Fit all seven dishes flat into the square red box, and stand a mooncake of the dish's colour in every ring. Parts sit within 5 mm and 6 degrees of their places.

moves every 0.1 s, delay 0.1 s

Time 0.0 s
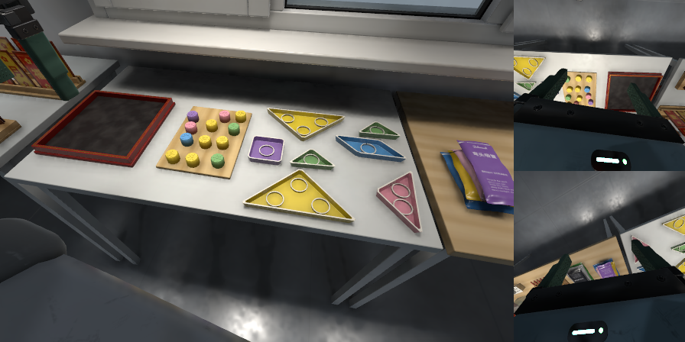C551 R603550269500600500407500537110e620499195 L422542321499600500407499536110e367498269 E521550

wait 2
R499500500501501501500
R498500500502503503500
R497501501503505505500e501502494
R495501501504506508500
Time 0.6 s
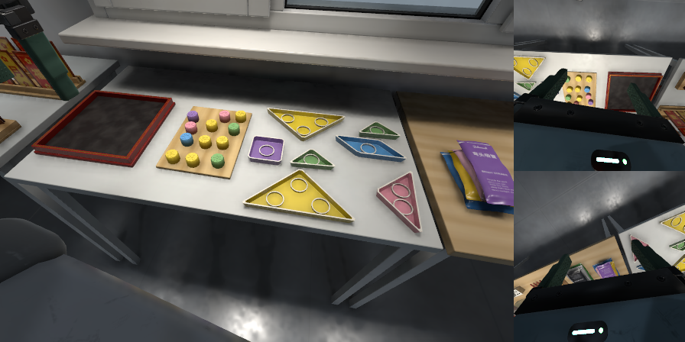C551 R603550269497600502408496540110e620500194 L422542321499600500407499536110e367498269 E521550

R494500502505508510500e502504490
R493499503506511512500e502505487
R492498504507513514500e503507485
R490496506508514517500e505511483
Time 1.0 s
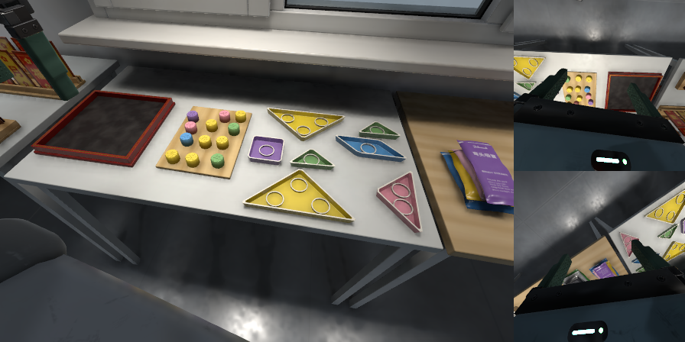C551 R600550270482598511417478551110e621501189 L422542321499600500407499536110e367498269 E521550

R489494508509516519500e505513482
R489491509509518522500e505515481
R490487511509519525500e505517481
R491484513509520528500e505520481
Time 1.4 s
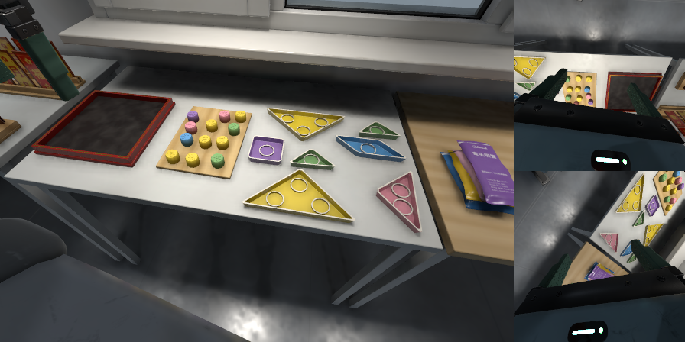C551 R595547274459586531443449564110e623507182 L422543321499600500407499536110e367498269 E521550

R493480515509521531500e505523481
R496475516508522534500e505525483
R500472517507523537500e505528485
R504470518506523540500e505531487
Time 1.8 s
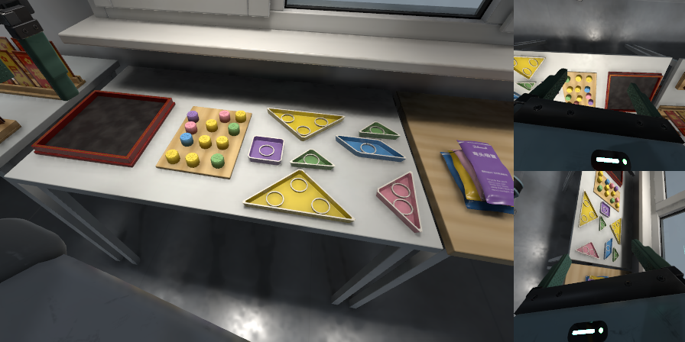C551 R593537281439555558496425567110e625516174 L422542321499600500407499536110e367498269 E521550

R510469519504522543500e506536491
R516470519502520546500e506538496
R521473519501519549500e505538499
R524478520499517551500
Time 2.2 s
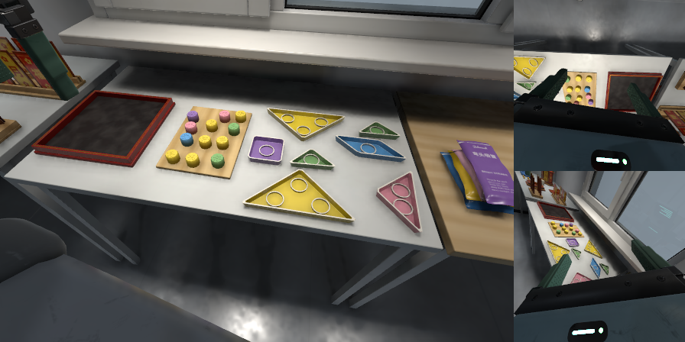C551 R598524289440509580563444554110e628530170 L422543321499600500407499536110e367498269 E521550

R526485522496514552500
R527496524493512555500e503537513
R523503527491509555500e503534518
R516514530488506555500
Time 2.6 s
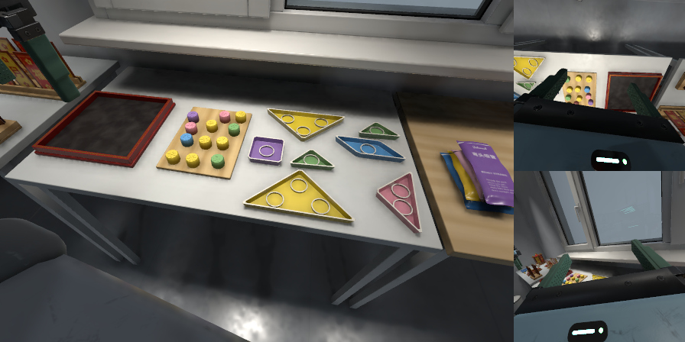C551 R609519299465476590591514539110e629546172 L422542321499600500407499536110e367498269 E521550

R506522533485503554500
R494532536481500553500
R482536536479498550500
R475537532477498548500
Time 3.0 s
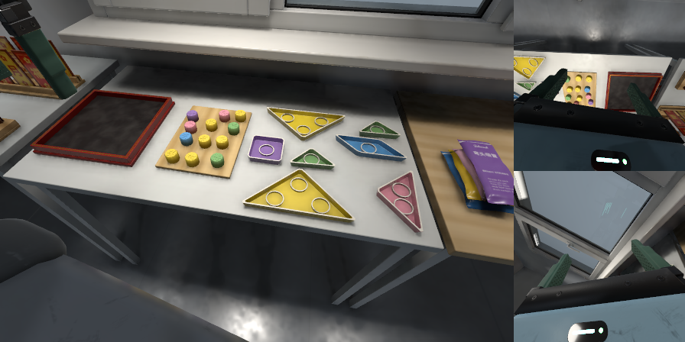C551 R609530314486481597550583524110e630559185 L422542321499600500407499536110e367498269 E521550

R473533526475499547500e496513535
R475526519475500545500e496506531
R479519512477502542500e497502527
R484516506477505540500e497500524
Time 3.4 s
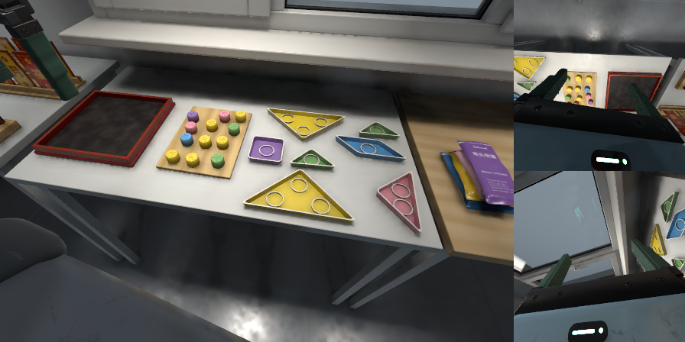C551 R598543325488508599483598490110e628566200 L422542321499600500407499536110e367498269 E521550

R488514501477508538500e497498521
R492514497477510534500e498496518
R496518493475511531500e499494515
R501522489474513527500e500491512
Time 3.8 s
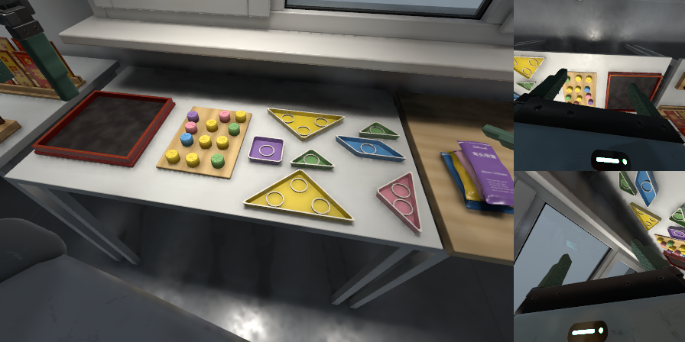C551 R592550325488536593433566466110e627565209 L422543321499600500407499536110e367498269 E521550

R507524485473516523500e501489509
R512526481473518519500e502487506
R517525477473519515500e503486502
R520523473474519512500e503486500
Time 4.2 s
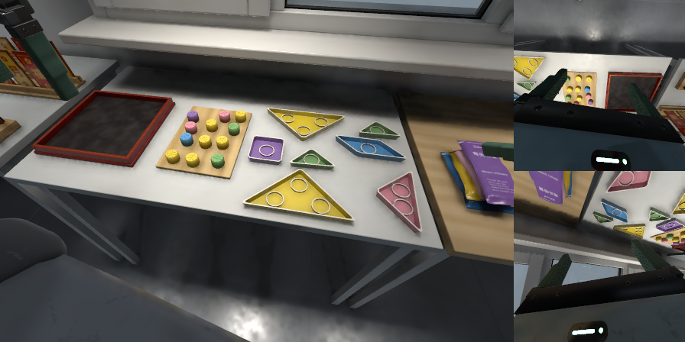C551 R596560318491566574409525467110e627561213 L422542321499600500407499536110e367498269 E521550

R521519470475519510500e503486499
R521516469476519509500e503487498
R519512469478519507500e502488499
R517508469480518505500e502490498
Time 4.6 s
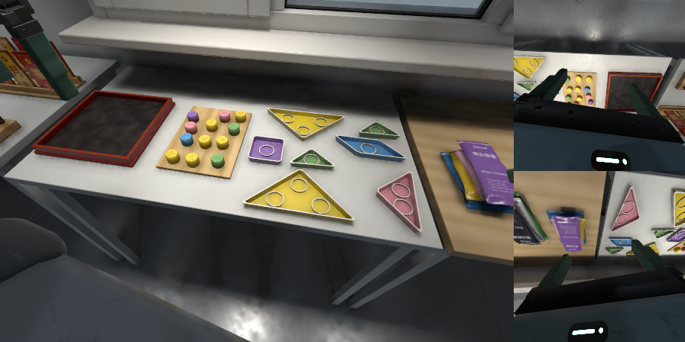C551 R605568305497588547400502490110e629555213 L422542321499600500407499536110e367498269 E521550

R515505470482516504500e502490498
R513503471483515503500e502490497
R511500473485514502500e501491499
R510499476486512502500e501493499
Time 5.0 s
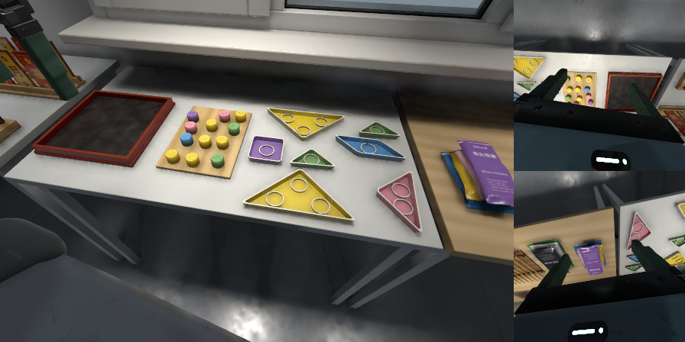C551 R611570292500597523401497515110e630550212 L422542321499600500407499536110e367498269 E521550

R508499479488511502500e501494498
R507498482490509501500
R506498485492507500500
R504498488494506500500
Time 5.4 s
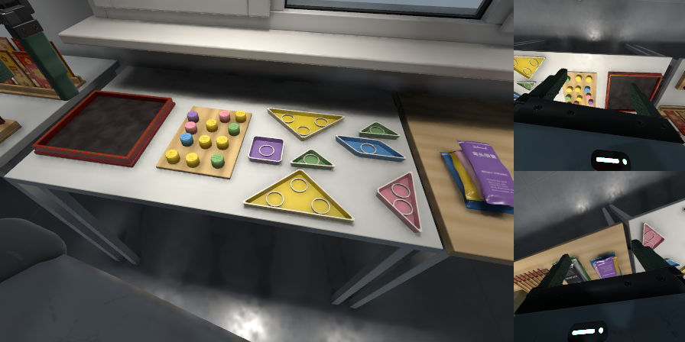C551 R615570283500600506405498531110e630548211 L422542321499600500407499536110e367498269 E521550

R503498491495504500500
R502499495497502500500
R501500498499501500500
hold
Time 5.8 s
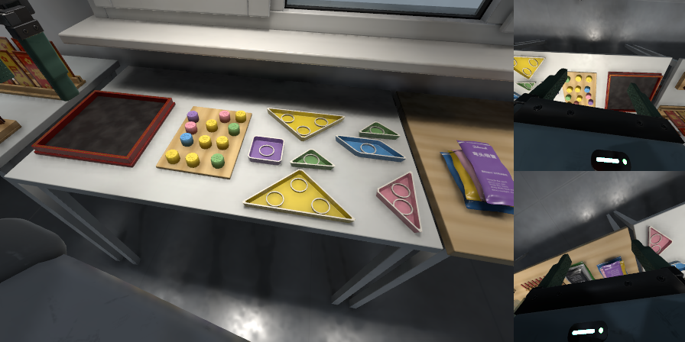C551 R616569279500600500407500536110e630547211 L422542321499600500407499536110e367498269 E521550

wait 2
B501501501
B502505502
B504510504
B506515506
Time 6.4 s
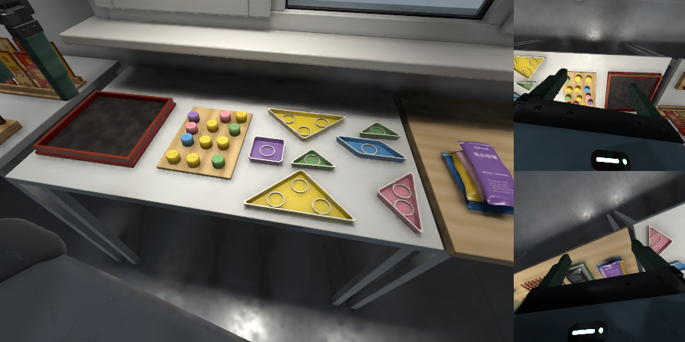C551 R616569279500600500407500536110e630547211 L422542321499600500407499536110e366498270 E521550

B508519508
B509523509
B510527511
B512530512
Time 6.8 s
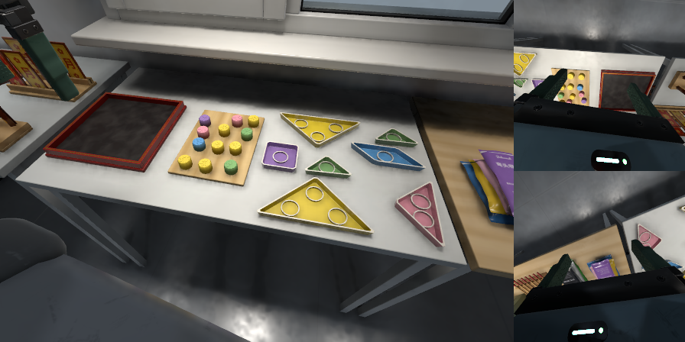C551 R616569279500600500407500536110e630547211 L422542321499600500407499536110e366498270 E521550

B513532513
B514534514
B514536515
R499499500 B515537516
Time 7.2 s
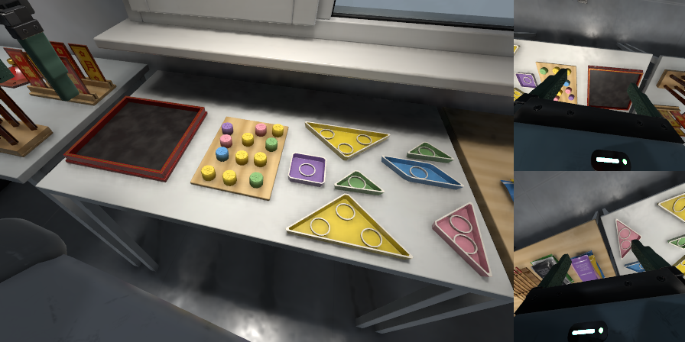C551 R616569279500600500407500536110e630547210 L422542321499600500407499536110e367498269 E521550

B515538516
B515537515
B514536514
B513534514
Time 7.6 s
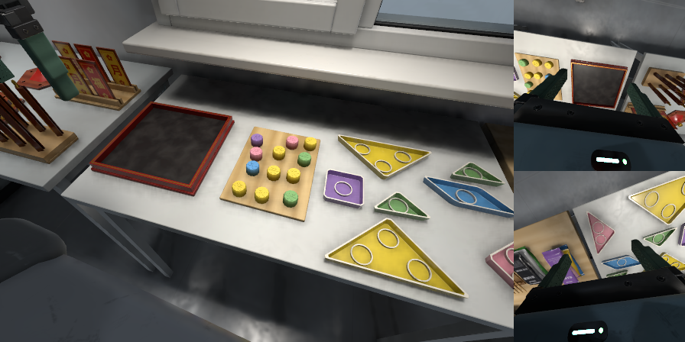C551 R616569279500600500407500536110e630547210 L422543321499600500407499536110e367498269 E521550

B513532513
B512529512
B510526511
B509522510
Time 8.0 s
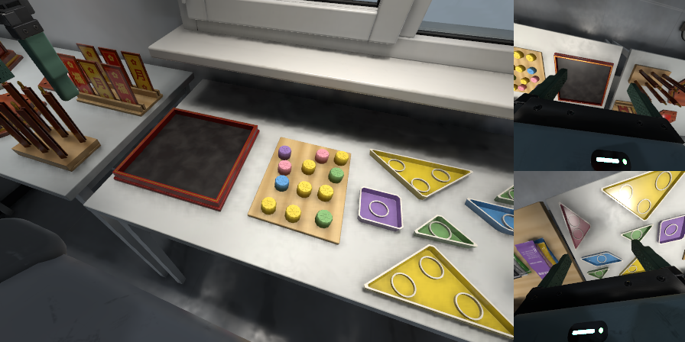C551 R616569279500600500407500536110e630547210 L422543321499600500407499536110e367498269 E521550

B507518507
B505513505
B504509504
hold
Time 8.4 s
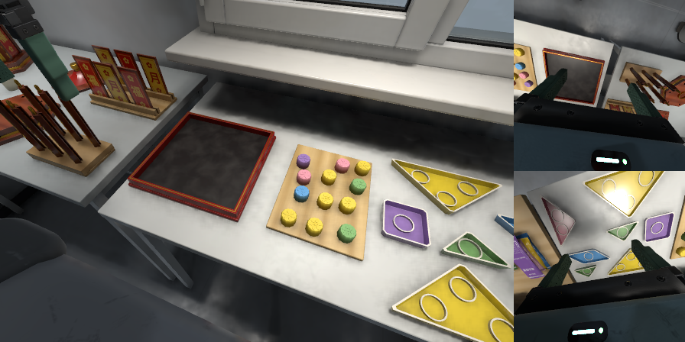C551 R616569279500600500407500536110e630547210 L422543321499600500407499536110e367498269 E521550

hold
hold
hold
hold
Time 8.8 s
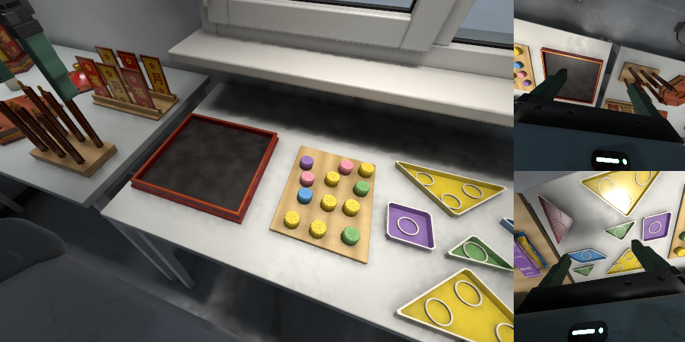C551 R616569279500600500407500536110e630547211 L422542321499600500407499536110e367498270 E521550

hold
E486501
E459504
E425508
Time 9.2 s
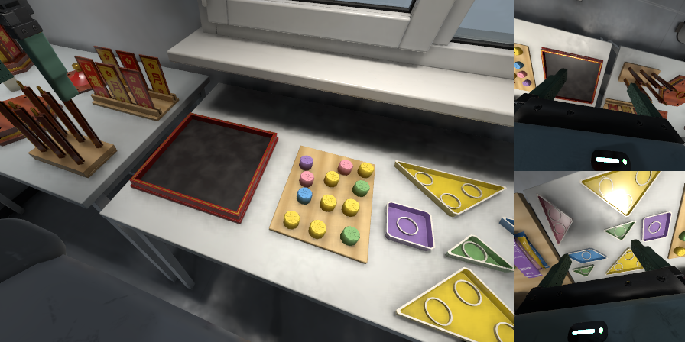C551 R615569281500600500406500535110e630547212 L421542321499600500406499535110e366498268 E520550

E395512
E379513
E379513
E398511
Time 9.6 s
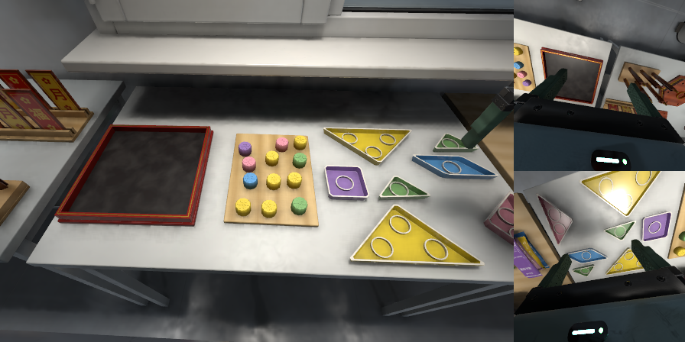C553 R588568322500600500400500497110e628546264 L393542287499600500400499498110e362497218 E498553

E432507
hold
hold
hold
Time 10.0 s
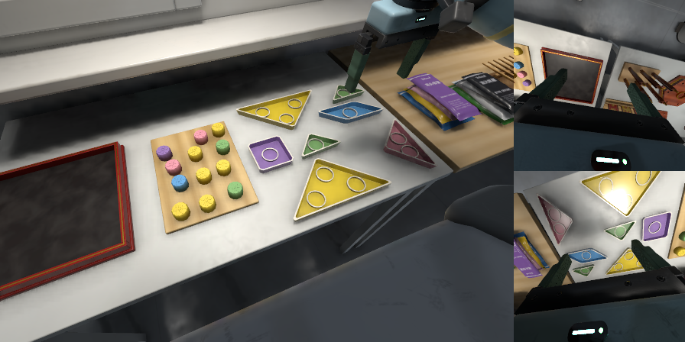C555 R550567350500600500407500462110e608546309 L381541248499600500407499463110e376497172 E478555

hold
hold
hold
R503502511501510501460e502494499 L486500497
R506507523502521501460e502489499 L469500493
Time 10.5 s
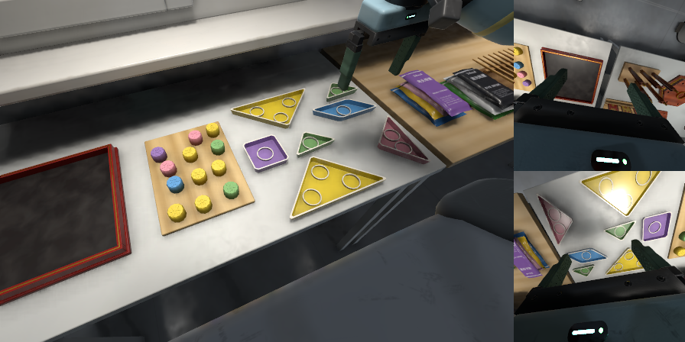C556 R549568351500600500407500462110e607546311 L380541246499600500408499462110e376497170 E477555

R510517535503531502460e502494499 L453500490
R512528543503539503460e498504501 L443500488
R513538546503542504460e495510503 L440500487
R512543546504542504460 L443500488
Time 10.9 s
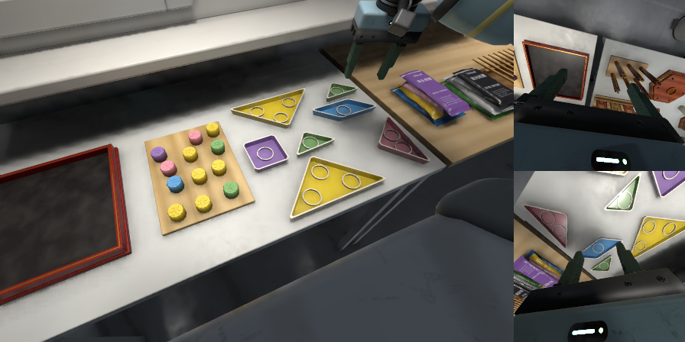C555 R553577367497600505401497512053e607544311 L359541241500600500408500461110e373503168 E477555

R513545546503541504469 L455501490
R513543546503541506500 L468500493
R513539545503541506500 L483500497
R512532542503538506500
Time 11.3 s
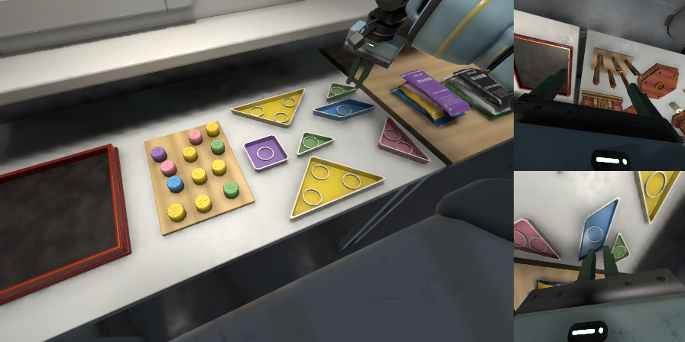C556 R559595387495599510427489567015e601550314 L342541237501600500408500461110e371506170 E477555

R508526532502529505500 L499499500
R505521520501519503500
R502511510501509502500
hold
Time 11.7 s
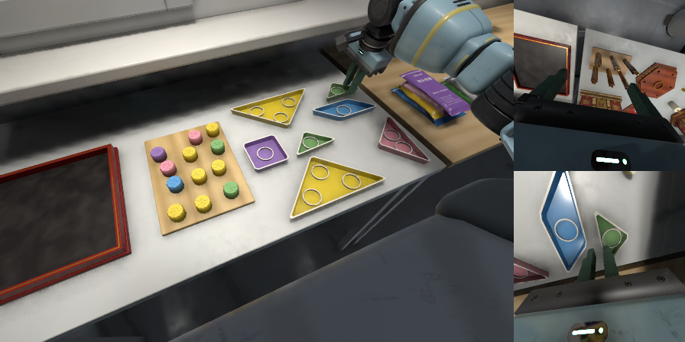C556 R562605399493599514458484589015e592554318 L341541237500600499408500461110e371506170 E477555

R500500501
hold
hold
R496502501
R492504503501500499500
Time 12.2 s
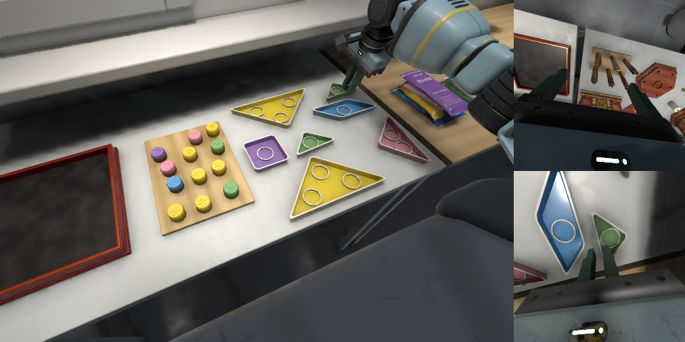C556 R562605399493599515458484589015e591555318 L341541237500600499408500461110e371506170 E477555

R494507502
R498509501500500500500
R500512500
R500513500
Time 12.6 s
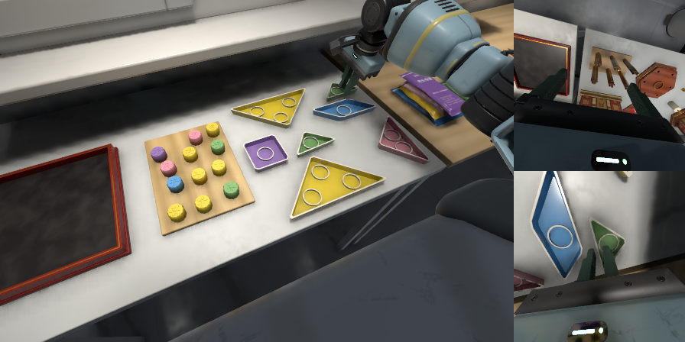C556 R560608400493599515458483589015e590556319 L341541237500600499408500461110e371506170 E477555

R500510500
R500505500
hold
hold
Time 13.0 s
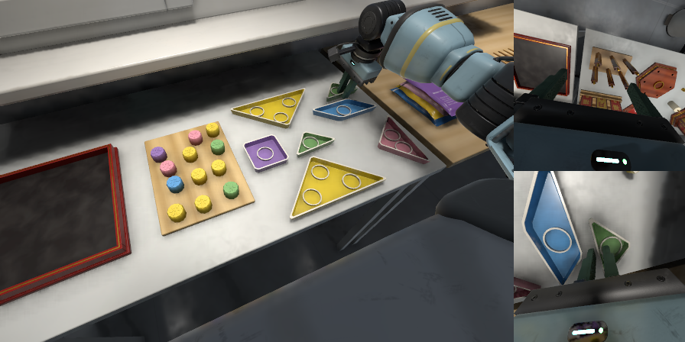C556 R560612400493599515458483589015e589558318 L341541237500600499408500461110e371506170 E477555

R500500500500500500485
hold
hold
hold
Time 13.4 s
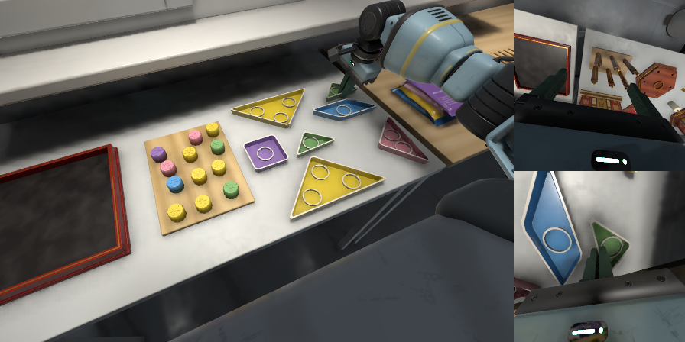C556 R560612400493599515458483589003e589558318 L341541237500600499408500461110e371506170 E477555

hold
hold
R500485500
R497471498500498500500
R483463489500488500500
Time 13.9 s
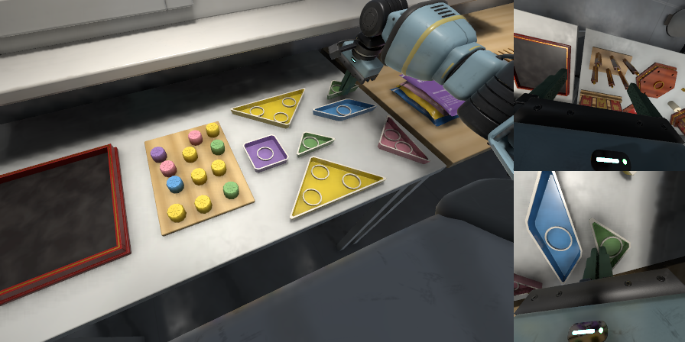C556 R560608400493599515458483589003e589557318 L341541237500600499408500461110e371506170 E477555

R468466478500476500500
R456478470500466500500
R450492465499461500500e500500500
R447500463499459500500e494503502
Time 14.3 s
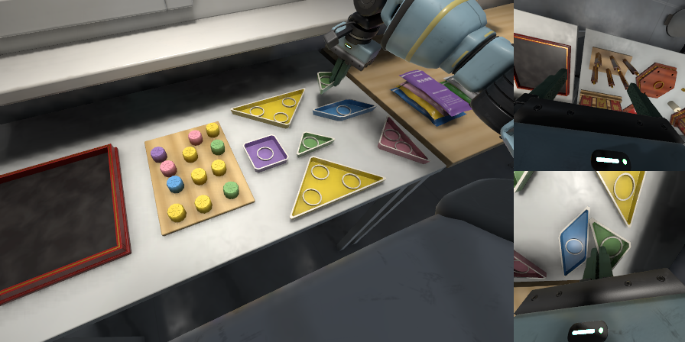C555 R545597390488599512427483566003e592554318 L341541237500600499408500461110e371506170 E477555

R446500463499459501500e490503503
R446501462499459501500e485504505
R447500462500459500500e481503506
R448500463500459500500
